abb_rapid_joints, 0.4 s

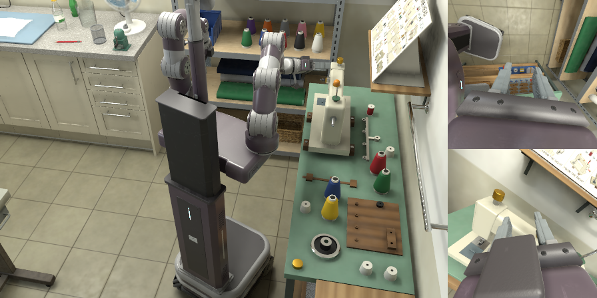R joints -22 35 18 93 79 -75 -73, 590 -205 317, 63 -77 -11, -55 -54 63, 49. L joints 15 -15 5 133 0 49 -92, 298 251 327, 13 3 -99, 97 22 14, 44. Torso joints 730. Base. Camera -1084 -850 1418, 60 44 -67, 56 -82 -4
T_ROB_R: MoveAbsJ [-21.8,35.1,18.3,92.9,79.0,-75.0,-72.8], vmax, fine, tool0;
T_ROB_R: g_MoveTo 48.5;
T_ROB_L: MoveAbsJ [14.8,-14.5,5.4,132.5,0.3,48.6,-92.3], vmax, fine, tool0;
T_ROB_L: g_MoveTo 43.8;
Set_torso [729.6];
Set_base [0.0,0.0,0.0];

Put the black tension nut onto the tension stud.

T_ROB_R: MoveAbsJ [-8.1,14.6,17.5,108.7,74.5,-51.2,-74.1], vmax, fine, tool0;
T_ROB_R: g_MoveTo 51.5;
T_ROB_L: MoveAbsJ [14.7,-14.5,5.4,132.5,0.2,48.6,-92.1], vmax, fine, tool0;
